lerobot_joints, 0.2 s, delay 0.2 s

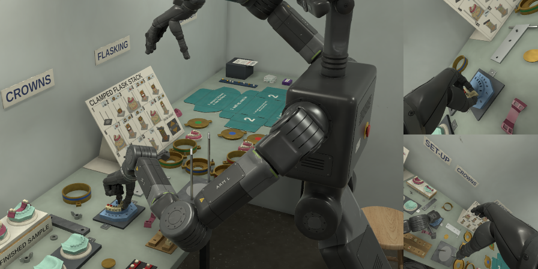R joints 128 4 -83 79 -91 98 -105, 431 74 510, 0 -1 -100, 100 0 0, 96, tips 15 -12 123, 21 106 124, 4 106 125, -13 107 122, -28 104 102. L joints 42 35 -49 94 34 -65 22, 543 177 55, 4 7 -100, -94 35 -1, 3, tips 15 -33 124, 16 -58 126, 7 -45 63, -10 -43 56, -22 -42 51. Torso joints 383. Base. Camera -288 1313 944, 40 -81 -43, -90 -44 0
{"right_j1.pos": 127.7, "right_j2.pos": 4.0, "right_j3.pos": -82.6, "right_j4.pos": 78.6, "right_j5.pos": -91.0, "right_j6.pos": 97.6, "right_j7.pos": -105.5, "right_grip.pos": 100, "right_thumb_x.pos": 14.9, "right_thumb_y.pos": -12.0, "right_thumb_z.pos": 123.1, "right_index_x.pos": 21.1, "right_index_y.pos": 105.6, "right_index_z.pos": 124.2, "right_middle_x.pos": 3.9, "right_middle_y.pos": 106.3, "right_middle_z.pos": 125.3, "right_ring_x.pos": -12.6, "right_ring_y.pos": 106.7, "right_ring_z.pos": 121.6, "right_little_x.pos": -28.2, "right_little_y.pos": 104.4, "right_little_z.pos": 102.2, "left_j1.pos": 41.6, "left_j2.pos": 35.0, "left_j3.pos": -48.7, "left_j4.pos": 93.8, "left_j5.pos": 34.3, "left_j6.pos": -65.0, "left_j7.pos": 22.1, "left_grip.pos": 4, "left_thumb_x.pos": 15.4, "left_thumb_y.pos": -33.1, "left_thumb_z.pos": 123.9, "left_index_x.pos": 16.0, "left_index_y.pos": -58.3, "left_index_z.pos": 125.7, "left_middle_x.pos": 6.8, "left_middle_y.pos": -44.8, "left_middle_z.pos": 63.2, "left_ring_x.pos": -9.9, "left_ring_y.pos": -43.1, "left_ring_z.pos": 55.7, "left_little_x.pos": -21.8, "left_little_y.pos": -41.7, "left_little_z.pos": 50.7, "t1.pos": 382.6, "forward.pos": 0.0, "left.pos": 0.0, "turn_left.pos": 0.0}

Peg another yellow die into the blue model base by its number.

{"right_j1.pos": 127.7, "right_j2.pos": 4.0, "right_j3.pos": -82.6, "right_j4.pos": 78.6, "right_j5.pos": -91.0, "right_j6.pos": 97.6, "right_j7.pos": -105.5, "right_grip.pos": 100, "right_thumb_x.pos": 14.9, "right_thumb_y.pos": -12.0, "right_thumb_z.pos": 123.1, "right_index_x.pos": 21.1, "right_index_y.pos": 105.6, "right_index_z.pos": 124.3, "right_middle_x.pos": 3.9, "right_middle_y.pos": 106.3, "right_middle_z.pos": 125.3, "right_ring_x.pos": -12.6, "right_ring_y.pos": 106.7, "right_ring_z.pos": 121.6, "right_little_x.pos": -28.2, "right_little_y.pos": 104.3, "right_little_z.pos": 102.2, "left_j1.pos": 41.2, "left_j2.pos": 35.1, "left_j3.pos": -48.5, "left_j4.pos": 93.1, "left_j5.pos": 35.2, "left_j6.pos": -64.0, "left_j7.pos": 21.7, "left_grip.pos": 0, "left_thumb_x.pos": 16.9, "left_thumb_y.pos": -44.8, "left_thumb_z.pos": 120.2, "left_index_x.pos": 17.7, "left_index_y.pos": -46.7, "left_index_z.pos": 121.7, "left_middle_x.pos": 6.8, "left_middle_y.pos": -44.2, "left_middle_z.pos": 63.7, "left_ring_x.pos": -10.2, "left_ring_y.pos": -42.5, "left_ring_z.pos": 55.9, "left_little_x.pos": -21.1, "left_little_y.pos": -40.9, "left_little_z.pos": 51.3, "t1.pos": 382.6, "forward.pos": -0.1, "left.pos": 0.0, "turn_left.pos": 0.0}
